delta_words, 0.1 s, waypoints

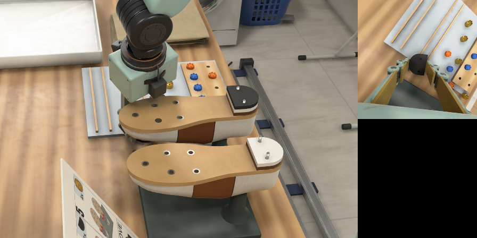R -44 841 1044, -2 96 27, 79 -16 59, 54. Base. Camera 1737, 3 62 79, 100 -5 0

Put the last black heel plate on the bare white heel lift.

R up 20 close 8 B500501500
